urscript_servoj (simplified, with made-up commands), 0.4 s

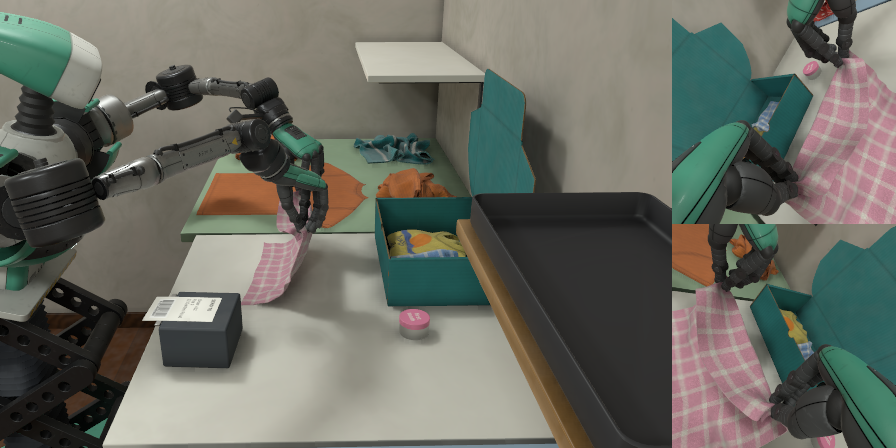R joints 131 47 -105 104 92 -52 21, 585 -88 960, 8 0 -100, 78 62 6, 0, tips 15 40 124, 22 51 126, 5 50 125, -12 47 122, -28 49 109. L joints 124 51 -97 105 90 -56 18, 585 104 958, 8 0 -100, -78 63 -6, 0, tips 14 -38 125, 21 -49 125, 5 -50 127, -12 -47 121, -28 -49 109. Torso joints 143. Base. Camera 597 -1155 1418, 4 92 -40, 100 -5 0
right: servoj([2.2858, 0.8273, -1.8277, 1.8187, 1.6050, -0.9146, 0.3616])
right: rq_move(255)
right: set_thumb([0.015, 0.040, 0.124])
right: set_index([0.022, 0.051, 0.126])
right: set_middle([0.005, 0.050, 0.125])
right: set_ring([-0.012, 0.047, 0.122])
right: set_little([-0.028, 0.049, 0.109])
left: servoj([2.1720, 0.8835, -1.6948, 1.8276, 1.5634, -0.9813, 0.3142])
left: rq_move(255)
left: set_thumb([0.014, -0.038, 0.125])
left: set_index([0.021, -0.049, 0.125])
left: set_middle([0.005, -0.050, 0.127])
left: set_ring([-0.012, -0.047, 0.121])
left: set_little([-0.028, -0.049, 0.109])
set_torso([0.143])
set_base([0.000, 0.000, 0.0000])

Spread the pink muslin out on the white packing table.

right: servoj([2.2007, 0.7397, -1.8465, 1.6485, 1.6537, -0.8716, 0.2645])
right: set_thumb([0.020, 0.078, 0.103])
right: set_index([0.018, 0.027, 0.114])
right: set_middle([0.005, 0.039, 0.119])
right: set_ring([-0.012, 0.048, 0.122])
right: set_little([-0.028, 0.050, 0.109])
left: servoj([2.0879, 0.7965, -1.7066, 1.6605, 1.5862, -0.9357, 0.2267])
left: set_thumb([0.020, -0.079, 0.102])
left: set_index([0.019, -0.027, 0.115])
left: set_middle([0.005, -0.036, 0.119])
left: set_ring([-0.012, -0.047, 0.122])
left: set_little([-0.028, -0.050, 0.109])
set_torso([0.145])
set_base([0.000, 0.000, 0.0002])
